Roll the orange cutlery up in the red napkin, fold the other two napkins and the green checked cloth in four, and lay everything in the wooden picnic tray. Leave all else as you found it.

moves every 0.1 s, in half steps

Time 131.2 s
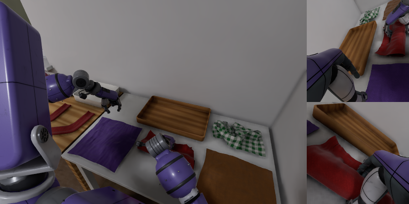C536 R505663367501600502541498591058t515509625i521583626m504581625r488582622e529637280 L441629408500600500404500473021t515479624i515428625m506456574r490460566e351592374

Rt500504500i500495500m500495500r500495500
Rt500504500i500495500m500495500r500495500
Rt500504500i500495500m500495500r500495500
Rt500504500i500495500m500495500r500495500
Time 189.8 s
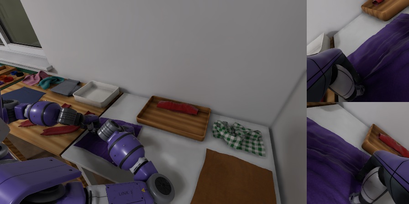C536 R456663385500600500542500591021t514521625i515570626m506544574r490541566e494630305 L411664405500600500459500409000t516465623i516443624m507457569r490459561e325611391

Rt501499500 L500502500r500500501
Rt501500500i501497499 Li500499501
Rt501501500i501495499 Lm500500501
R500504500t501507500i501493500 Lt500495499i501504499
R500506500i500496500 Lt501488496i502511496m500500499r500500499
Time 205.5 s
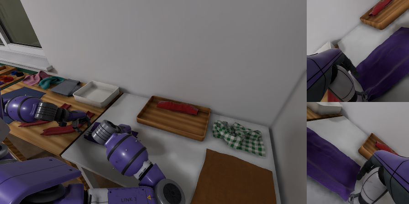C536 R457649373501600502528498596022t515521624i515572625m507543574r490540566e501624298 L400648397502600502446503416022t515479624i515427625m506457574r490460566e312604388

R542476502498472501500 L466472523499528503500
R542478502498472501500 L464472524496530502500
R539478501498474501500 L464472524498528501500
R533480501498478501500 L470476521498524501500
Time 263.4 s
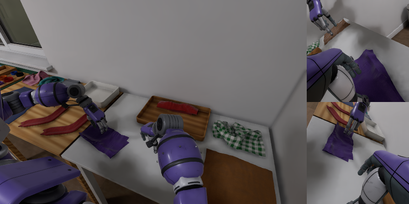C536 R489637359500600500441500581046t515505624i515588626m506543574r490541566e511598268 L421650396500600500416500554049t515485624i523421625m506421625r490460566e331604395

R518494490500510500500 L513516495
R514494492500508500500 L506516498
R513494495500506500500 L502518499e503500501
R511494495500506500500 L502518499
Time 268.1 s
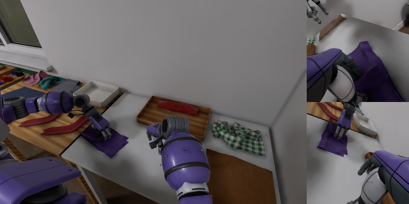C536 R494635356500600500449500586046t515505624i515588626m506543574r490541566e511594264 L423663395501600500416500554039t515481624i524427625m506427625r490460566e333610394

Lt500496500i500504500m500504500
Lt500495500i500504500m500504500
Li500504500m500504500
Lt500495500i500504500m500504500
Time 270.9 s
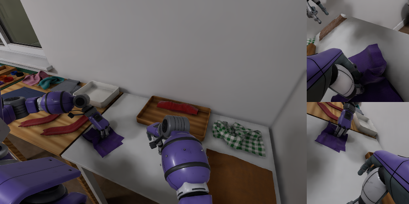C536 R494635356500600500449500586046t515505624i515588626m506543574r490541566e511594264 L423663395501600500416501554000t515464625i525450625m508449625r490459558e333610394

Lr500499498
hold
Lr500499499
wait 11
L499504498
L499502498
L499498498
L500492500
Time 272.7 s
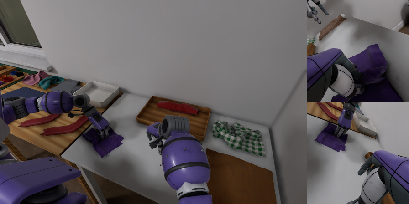C536 R494635356500600500449500586046t515505624i515588626m506543574r490541566e511594264 L423663394501600500416500554000t515464625i525450625m508449625r490457556e333609394

L500486500
L500484500
L500484500
L501482502
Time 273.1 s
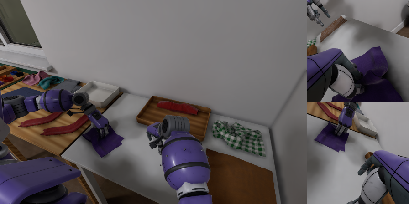C536 R494635356500600500449500586046t515505624i515588626m506543574r490541566e511594264 L423660395501600500416501554000t515464625i525450625m508449625r490457556e333608394

L501482502
L500482500
L500482500
L500480500
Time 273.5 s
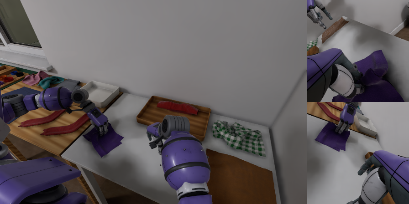C536 R494635356500600500449500586046t515505624i515588626m506543574r490541566e511594264 L423656395501600500416500554000t515464625i525450625m508449625r490457556e333607394

L500478500
L500478500
L500476500e500482504
L500474500
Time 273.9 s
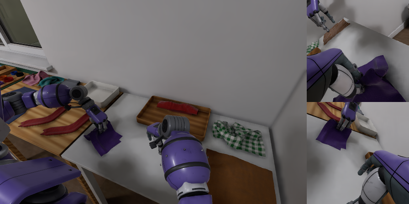C536 R494635356500600500449500586046t515505624i515588626m506543574r490541566e511594264 L423650395501600500416500554000t515464625i525450625m508449625r490457556e333604395

L500474500
L500476500
L500478500
L500482500
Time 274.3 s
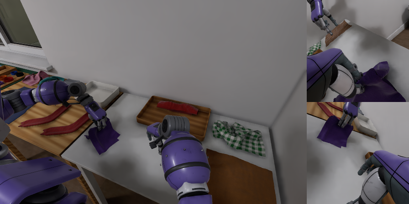C536 R494635356500600500449500586046t515505624i515588626m506543574r490541566e511594264 L423646395501600500416501554000t515464625i525450625m508449625r490457556e333601396

L500488500
L500494500
hold
hold
hold
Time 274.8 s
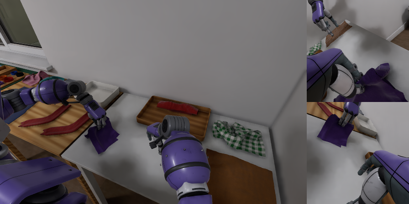C536 R494635356500600500449500586046t515505624i515588626m506543574r490541566e511594264 L423644395501600500416500554000t515464625i525450625m508449625r490457556e333601396

L500496500
L500494500
L500490500
L500484500
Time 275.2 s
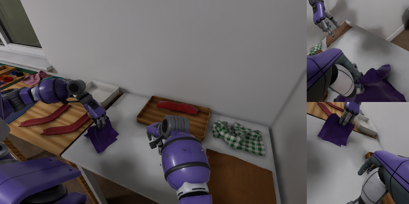C536 R494635356500600500449500586046t515505624i515588626m506543574r490541566e511594264 L423643395501600500416500554000t515464625i525450625m508449625r490457556e333600396

L500478500
L500474500
L500472500
L500470500
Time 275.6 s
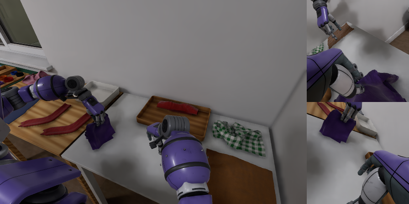C536 R494635356500600500449500586046t515505624i515588626m506543574r490541566e511594264 L423637395501600500416501554000t515464625i525450625m508449625r490457556e333598396

L500470500
L500472500
L500470500
L500470500e503478503
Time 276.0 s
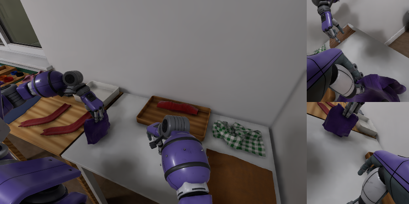C536 R494635356500600500449500586046t515505624i515588626m506543574r490541566e511594264 L423630395501600500416501554000t515464625i525450625m508449625r490457556e333595397

L503472501
L505472502500498500500
L507472501
L507472501500498500500
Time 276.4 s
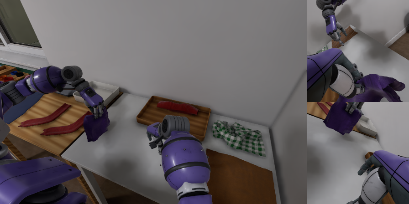C536 R494635356500600500449500586046t515505624i515588626m506543574r490541566e511594264 L424624395501600500415500553000t515464625i525450625m508449625r490457556e335592397

L510472502500496500500
L512476502
L510480502500498500500
L507482501
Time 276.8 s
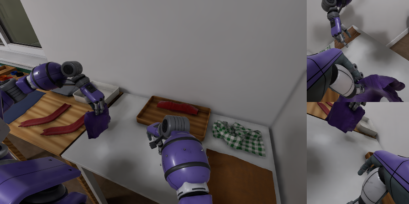C536 R494635356500600500449500586046t515505624i515588626m506543574r490541566e511594264 L426619395501600500414500551000t515464625i525450625m508449625r490457556e337589398

L504488500500498500500
L503494501
hold
L500498500
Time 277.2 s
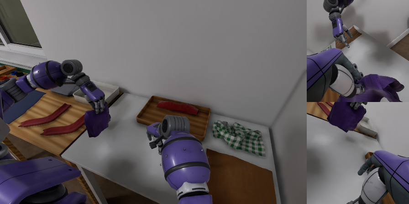C536 R494635356500600500449500586046t515505624i515588626m506543574r490541566e511594264 L427618396501600500414500551000t515464625i525450625m508449625r490457556e338588398

hold
hold
hold
hold
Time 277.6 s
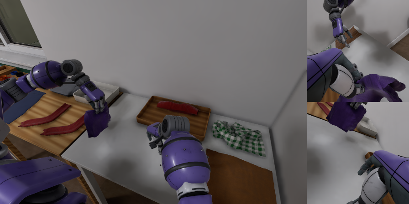C536 R494635356500600500449500586046t515505624i515588626m506543574r490541566e511594264 L427618395501600500414500551000t515464625i525450625m508449625r490457556e338588398

hold
hold
hold
B503496500
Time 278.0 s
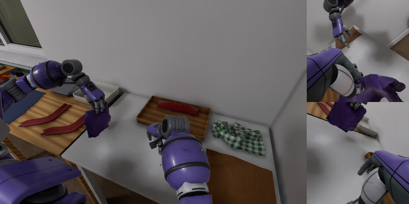C536 R494635356500600500449500586046t515505624i515588626m506543574r490541566e511594264 L427618395501600500414500551000t515464625i525450625m508449625r490457556e338588398

B508490500
B514483500
B519477499
B523473499
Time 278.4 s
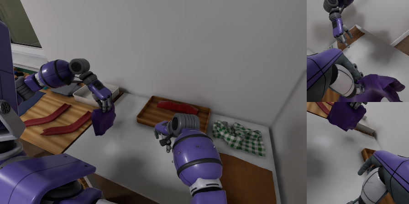C536 R502635358500600500449500586046t515505624i515588626m506543574r490541566e519594266 L435618398501600500414501551000t515464625i525450625m508449625r490457556e346588400

B526469499
B528467500
B529465500
B529465499
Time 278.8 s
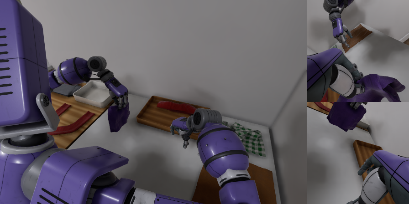C536 R523635364500600500449500586046t515505624i515588626m506543574r490541566e536594271 L456618403501600500414500551000t515464625i525450625m508449625r490457556e364588405

B527467499
B525470499
B521474500
B517479500
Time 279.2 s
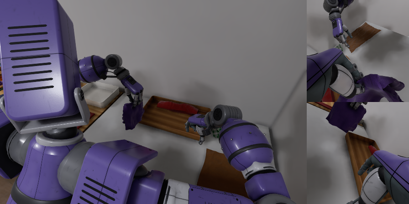C536 R539635368500600500450500586046t515505624i515588626m506543574r490541566e553594275 L472618407500600500414500551000t515464625i525450625m508449625r490457556e381588410

B513485500
B508491499
hold
hold
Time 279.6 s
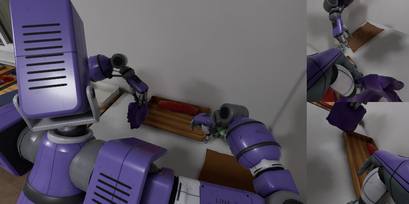C536 R543635369500600500450500586046t515505624i515588626m506543574r490541566e559594276 L476618409500600500414500551000t515464625i525450625m508449625r490457556e387588411

B500500500
hold
hold
L503500501
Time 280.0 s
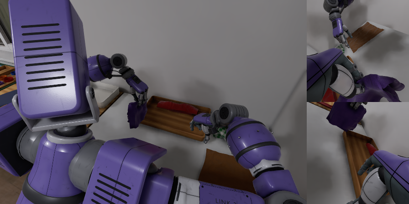C536 R543635369500600500450500586046t515505624i515588626m506543574r490541566e559594276 L476618409501600500414500551000t515464625i525450625m508449625r490457556e387588411

L506496504499500498500
L514494507498498496500
L522494510496498495500
L528490514495498493500
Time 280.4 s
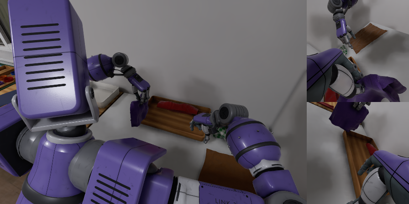C536 R543635369500600500450500586046t515505624i515588626m506543574r490541566e559594276 L480617410503600498414504550000t515464625i525450625m508449625r490457556e389589412

L533488517497498493500
L534488518496496491500
L536488518496496491500
L537490517496498491500
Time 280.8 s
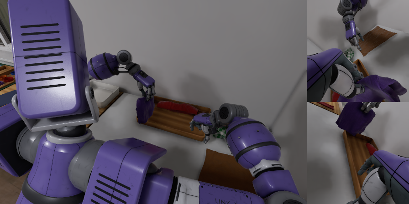C536 R543635369500600500450500586046t515505624i515588626m506543574r490541566e559594276 L488614414510599495413511548000t515464625i525450625m508449625r490457556e395589412

L539492516497498493500
L540496513497498493500
L540498513498498494500
L542502513498498494500
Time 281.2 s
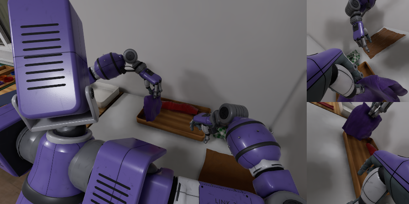C536 R543635369500600500450500586046t515505624i515588626m506543574r490541566e559594276 L497613417514599492413516547000t515464625i525450625m508449625r490457556e403590412

L541504511498500494500
L541506511498500494500
L541504511498498494500e539496495
L541502511498498494500e538494493
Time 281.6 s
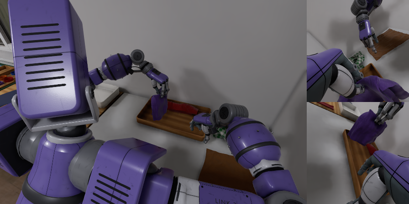C536 R543635369500600500450500586046t515505624i515588626m506543574r490541566e559594276 L505614419518598490414520546000t515464625i525450625m508449625r490457556e411590410

L541502511e541494489
L541504509498500496500
L541504509498500494500
L534504509498498494500
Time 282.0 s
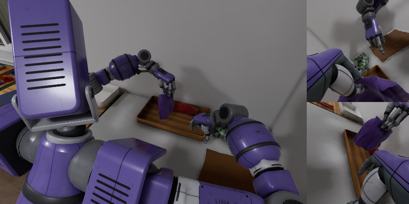C536 R543635369500600500450500586046t515505624i515588626m506543574r490541566e559594276 L514615421521597489414524546000t515464625i525450625m508449625r490457556e421589408

L527504508
L519502505501500497500
L512500502501500497500
hold
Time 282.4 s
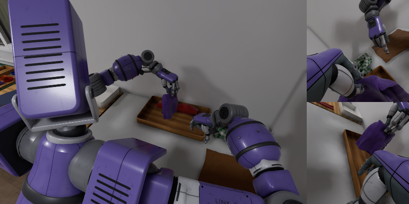C536 R543635369500600500450500586046t515505624i515588626m506543574r490541566e559594276 L518615422523597488414526545000t515464625i525450625m508449625r490457556e426589406

L501500502
hold
hold
hold
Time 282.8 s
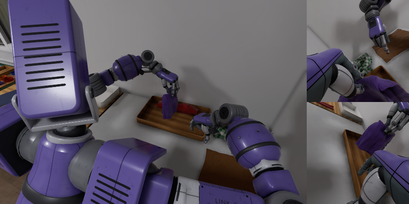C536 R543635369500600500450500586046t515505624i515588626m506543574r490541566e559594276 L519615422523597489414526545000t515464625i525450625m508449625r490457556e426589406

hold
hold
hold
hold
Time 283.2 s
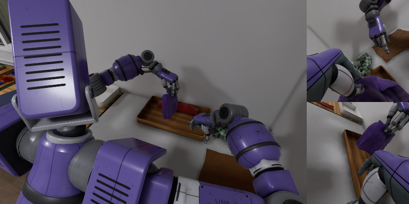C536 R543635369500600500450500586046t515505624i515588626m506543574r490541566e559594276 L518615422523597489414526545000t515464625i525450625m508449625r490457556e426589406

hold
hold
hold
hold
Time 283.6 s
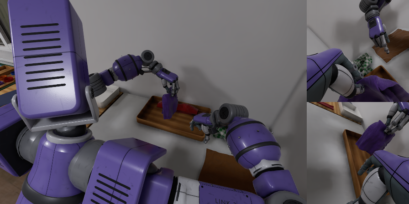C536 R543635369500600500450500586046t515505624i515588626m506543574r490541566e559594276 L518615422523597489414526545000t515464625i525450625m508449625r490457556e426589406

hold
hold
hold
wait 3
L502502499
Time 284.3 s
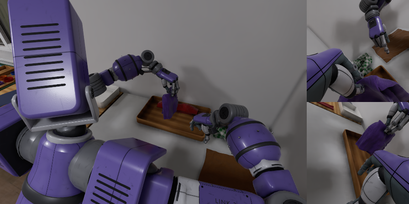C536 R543635369500600500450500586046t515505624i515588626m506543574r490541566e559594276 L518615422523597489414526545000t515464625i525450625m508449625r490457556e426589406

L504504498
L506508500
L508510499
L512514497
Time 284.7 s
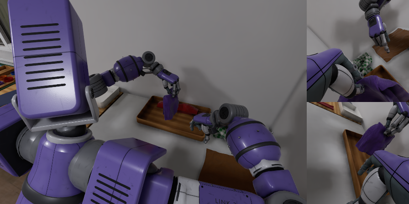C536 R543635369500600500450500586046t515505624i515588626m506543574r490541566e559594276 L520617422523597488414526545000t515464625i525450625m508449625r490457556e427590405

L516518496
L518520497
L516520498
L514518498
